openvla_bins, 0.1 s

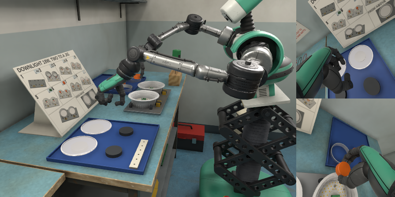R -61 -131 1259, -1 93 37, -81 -22 54, 34, tips 15 21 124, 24 70 125, 6 70 125, -11 42 56, -22 42 51. L -135 31 821, 1 93 36, 100 2 -6, 14, tips 17 -26 106, 18 -68 108, 6 -44 74, -10 -40 66, -21 -39 59. Base. Camera 1229, 0 -93 -36

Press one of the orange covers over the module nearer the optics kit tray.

132 136 111 127 118 124 53 128 128 128 128 128 128 128 128 128 128 128 128 128 128 128 128 128 128 128 128 128 39 128 128 128 128 128 128 128 128 128 128 128 128 128 128 128 128 128 128
